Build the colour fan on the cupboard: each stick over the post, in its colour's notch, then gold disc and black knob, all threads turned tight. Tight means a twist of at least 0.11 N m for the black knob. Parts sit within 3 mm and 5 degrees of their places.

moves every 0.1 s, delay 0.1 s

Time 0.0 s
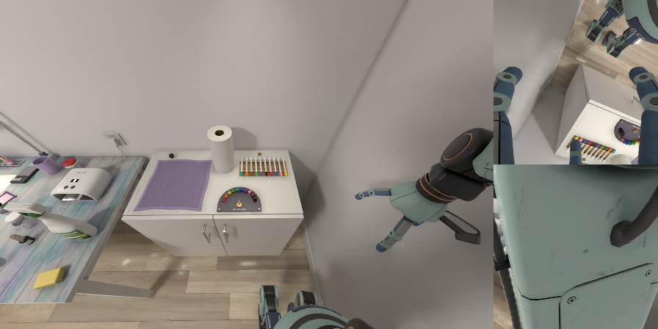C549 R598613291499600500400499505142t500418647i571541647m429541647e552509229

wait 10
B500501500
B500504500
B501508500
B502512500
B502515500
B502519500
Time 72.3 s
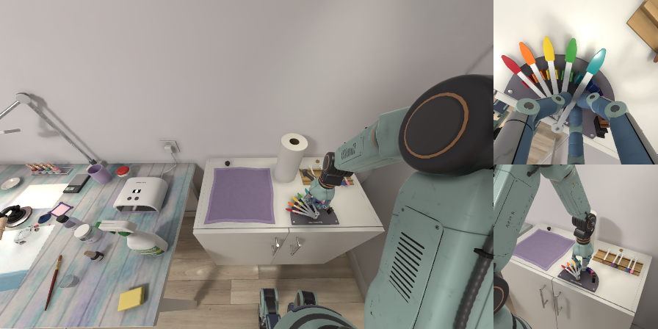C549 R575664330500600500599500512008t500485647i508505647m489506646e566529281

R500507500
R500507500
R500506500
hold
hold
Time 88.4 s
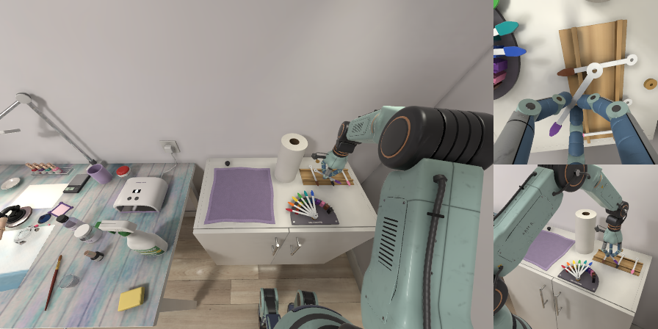C549 R597660363501600501554499584007t500486648i507506646m491506646e576546295

R486501478499451500500
R487501478499452500500
R487501477499451500500
R486501477499452500500
R485500476500453500500
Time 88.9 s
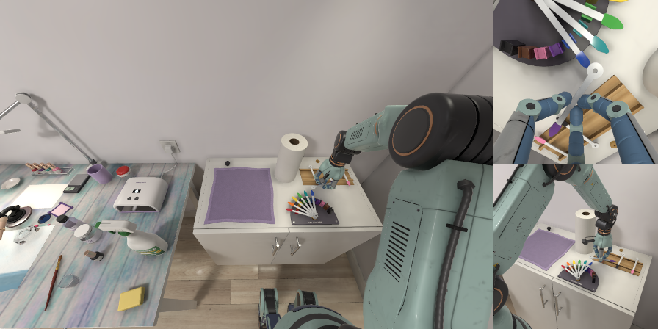C549 R589660350500600500465500594008t500486648i508506646m491506646e572538289

R483501473500453500500
R482501471499456500500
R485501474499465500500
R489501481500479500500
R493500489500490500500
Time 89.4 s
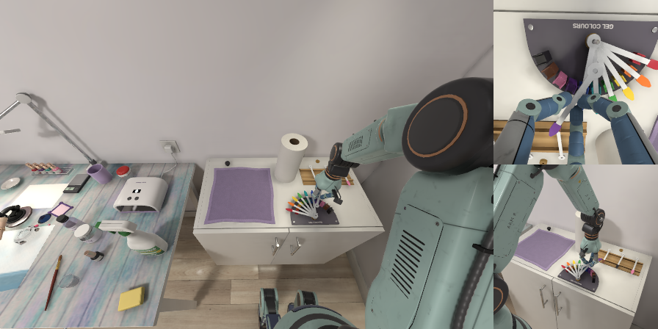C549 R581660336500600500410500543008t500486648i508506646m491506646e568530282

R497500496499497500500
hold
hold
hold
R500501494498500496500
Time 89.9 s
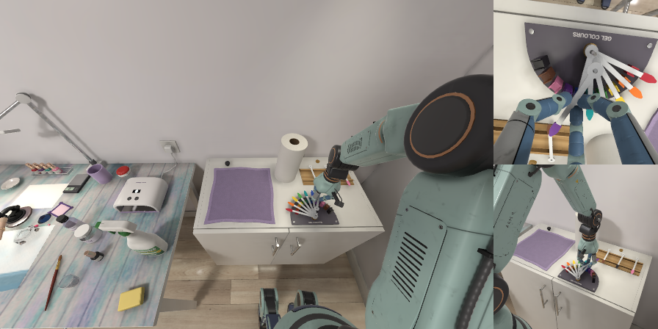C549 R579660334500600500408500539008t500486648i508506646m491506646e567529281

R500503489497500493500
R500504491498500495500
R500504494
R501504497
R500503499
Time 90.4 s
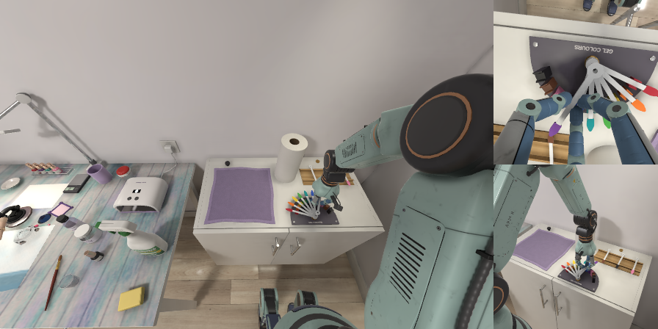C549 R580662330506600497408507538008t500486648i508506646m491506646e566529281

R500503501
hold
R500502500
hold
hold
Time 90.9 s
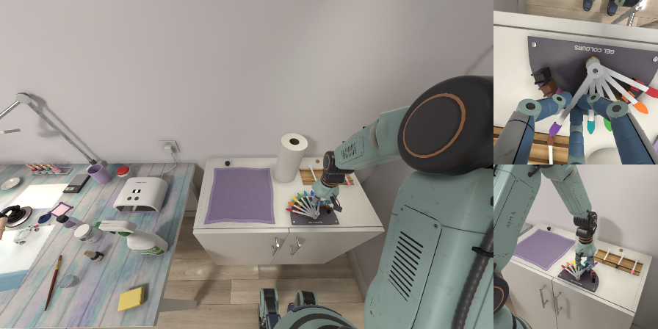C549 R580664330506600497408507538008t500486648i508506646m491506646e566530282

R500501499
hold
R501501500
R500502501
hold
R500501500
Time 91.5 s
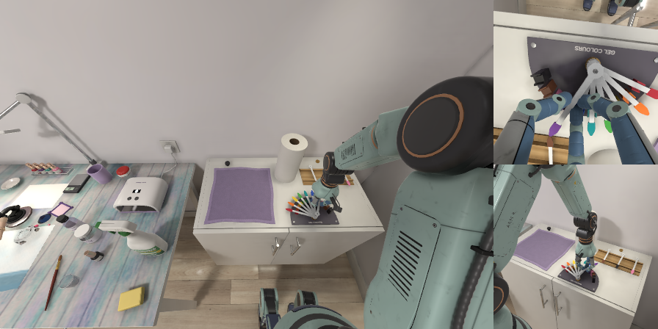C549 R580664330506600497408507538008t500486648i508506646m491506646e566530282

hold
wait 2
R500503500
R500505500
R500504500
hold
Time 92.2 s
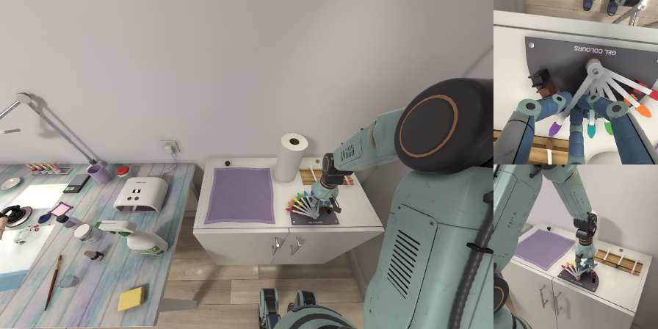C549 R580666330506600497408507538008t500486648i508506646m491506646e566531283

hold
hold
Rt500502499i499498500m501499500
Rt500501500i499500500m501500500
Rt500498500i502501500m498501500
Rt500496500i504502500m496502500
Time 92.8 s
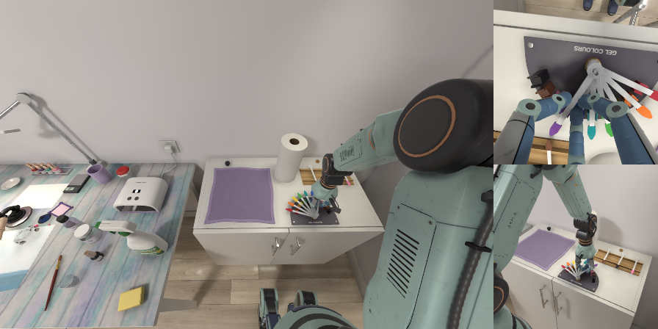C549 R580666330506600497408507538009t500485648i508507647m491507646e566531283

hold
Ri504502500m498501500
Rt500500499i503501500m499500500
Rt500501499m499500500
R500496501
R500488501i501499500
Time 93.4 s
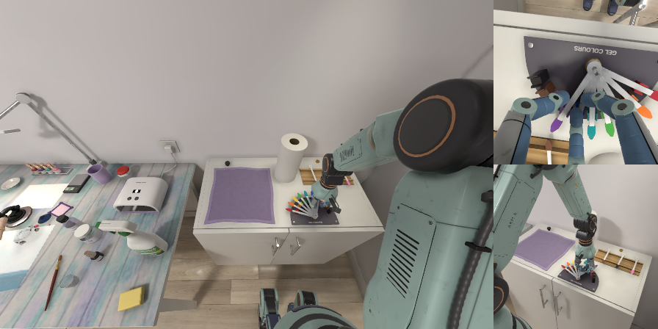C549 R580666330506600497408507538017t500482647i513509647m487508646e566531283

R507484507500507500500t500501500m499500500
R520486518500518500500
R529492525501531501500
R532497529501542501500
R531501528501547501500
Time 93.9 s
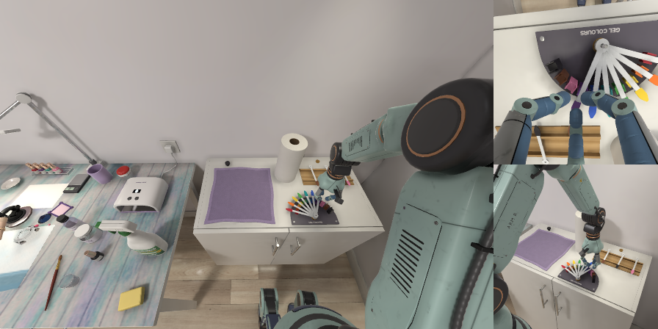C549 R587660337505600496421506561017t500483647i514508647m486509646e569531283

R528502525502548501500
R526501523502549500500
R525501522502549500500
R524501521502548500500
R524501521502549500500
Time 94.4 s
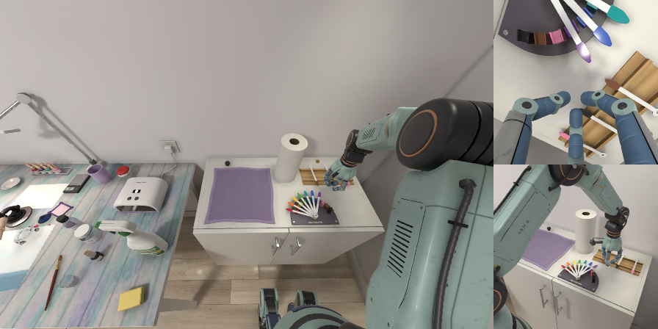C549 R602660351500600496500504600017t500483647i514508647m486509646e578541291

R525501522502549499500
R525501523502549499500
R526501524501550499500
R528501525501550499500
R528506526501546498500
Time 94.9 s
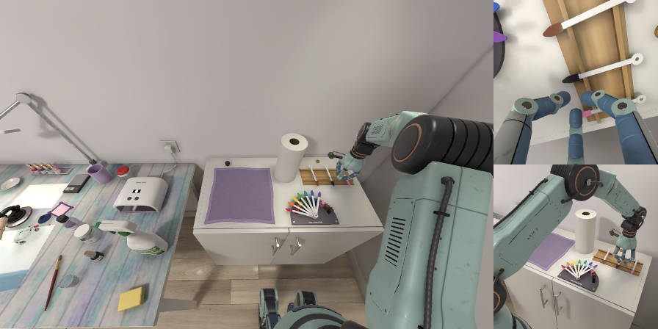C549 R616661363498600499580502560017t500483647i514508647m486509646e586552297

R527513525501539498500
R522516521501529499500
R514514514501514500500
R508509508501504500500
R503504503
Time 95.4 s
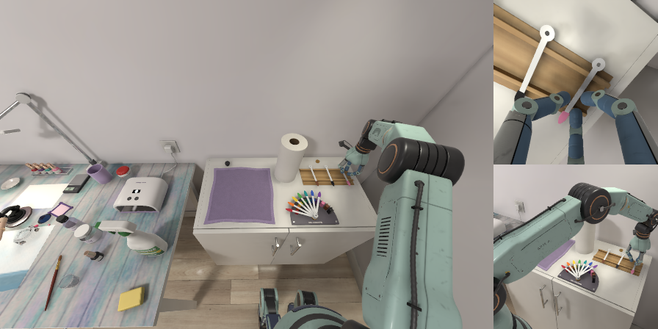C549 R628667375500600499600500502017t500483647i514508647m486509646e593570303

hold
hold
hold
R502506500
R503512500500499499500
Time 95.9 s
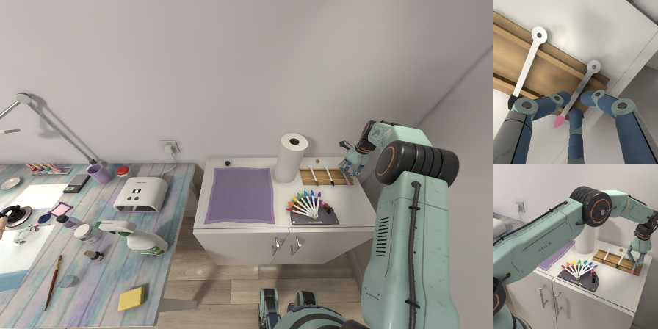C549 R629668376500600500600500501017t500483647i514508647m486509646e593571304

R502512500
R500508500500499500500
R500504500
hold
hold
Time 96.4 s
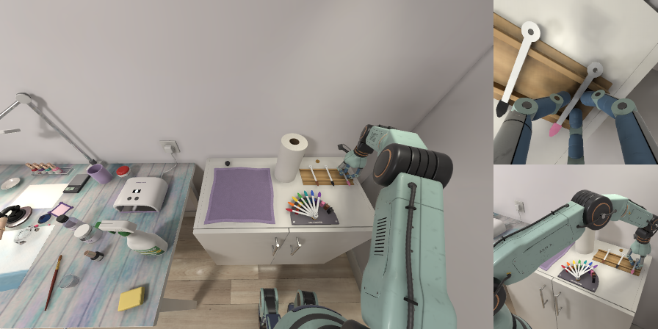C549 R630673376500600500600500503017t500483647i514508647m486509646e594574304

R500501500t500506500i496497500m504497500
hold
Rt500506500i496497500
Rt500500499i500500499m505497500
R500500500
Rm506496499
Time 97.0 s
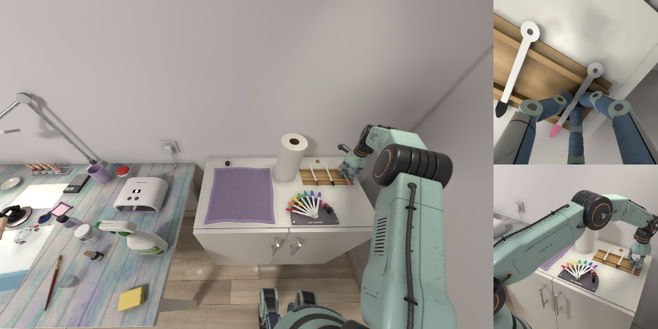C549 R630673376500600500600500503011t500486648i512507647m489507647e594575304

Rt500504498i498498499m502498498
Rt500506498i497497499m502498498
R500499500
R500495500t500504499i498498499m501497499
R500489500500499500500
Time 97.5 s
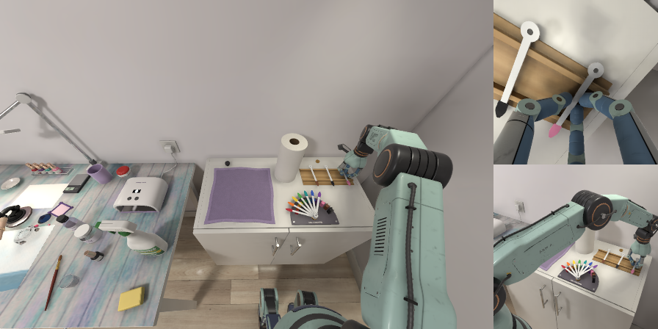C549 R630673376500600500600500503009t500486647i511507646m492507647e594574304

R499477498500493500500
R495469495500483500500
R483474484500469500500
R471485473499456500500
R466493469499450500500
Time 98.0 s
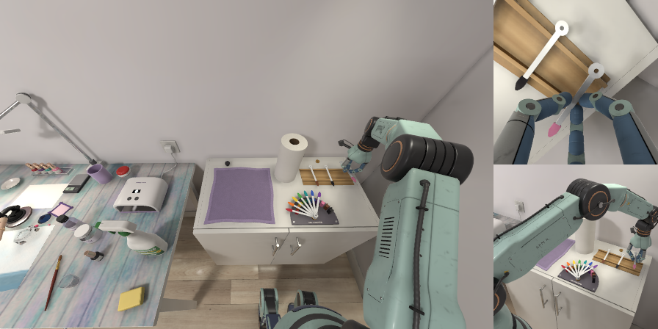C549 R627661372500600501596500529009t500486647i510507646m491506647e591563301

R467498469499448500500
R470501471499448500500
R470502473499449500500
R470501473499448500500
R470500472499448500500
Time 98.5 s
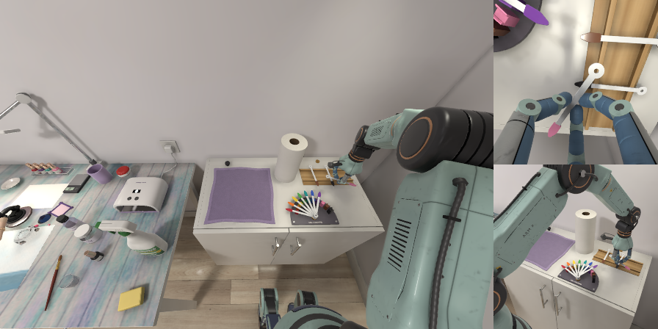C549 R609660356501600501530499595009t500486647i510507646m491506647e581544292

R468501471499448500500
R467501470499449500500
R466501469499455500500
R468501470499462500500
R475501476499474501500
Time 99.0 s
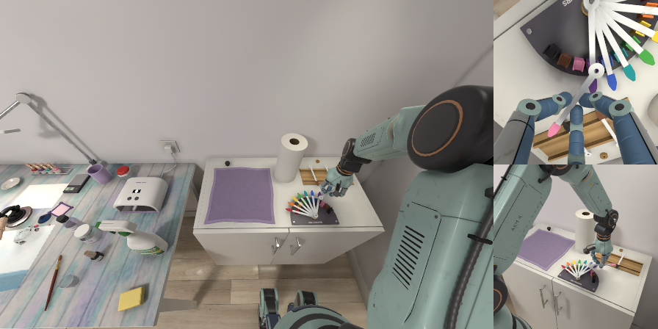C549 R592660340500600501441500581009t500486647i510507646m491506647e572533284

R484501485499488501500
R492501493500495500500
hold
Ri499497499
hold
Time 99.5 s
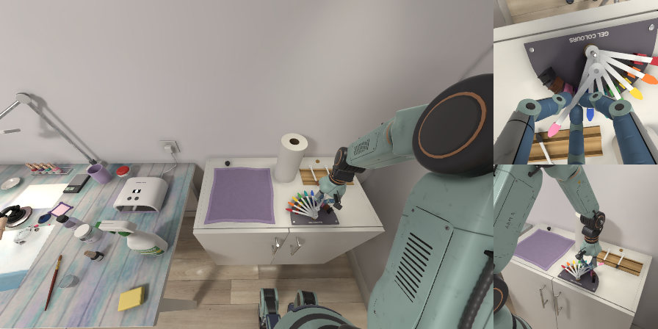C549 R584661332500600501422500562009t500486647i510507646m491506647e569529280

hold
R499500495500499500500
R498501489500498500500
R498503490500498500500
R499504494
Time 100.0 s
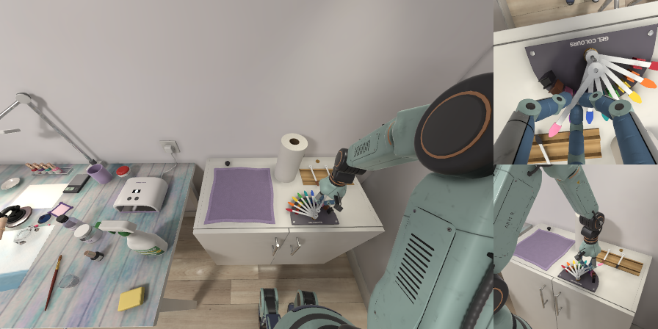C549 R583661330500600501421500561009t500486648i511507646m491506647e569528279

R500504498
R500503500
R500502500
R500502500
hold
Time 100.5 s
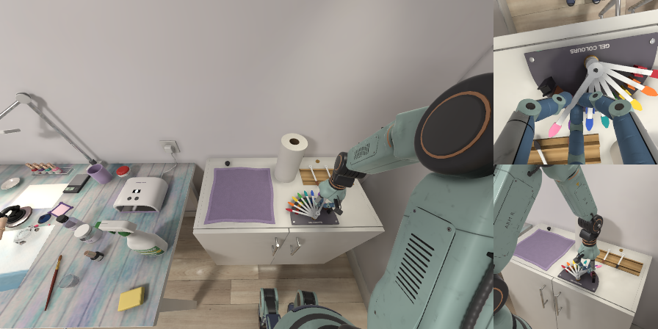C549 R583662328500600500421500561009t500486648i511507646m491506647e569528279

R499501500
R500501500
R500501499
R501501500
R501501500
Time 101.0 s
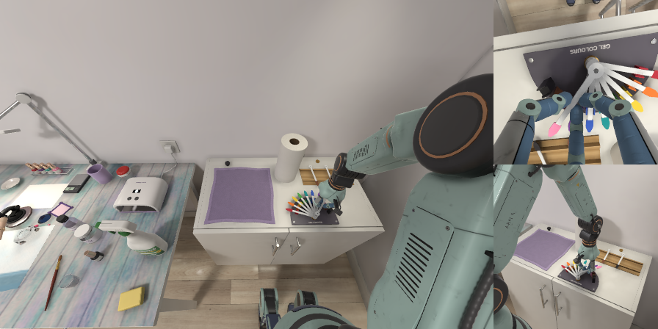C549 R583663328500600500421500561009t500486648i511507646m491506647e569529280

R500502500
R499502500
hold
R500501500
hold
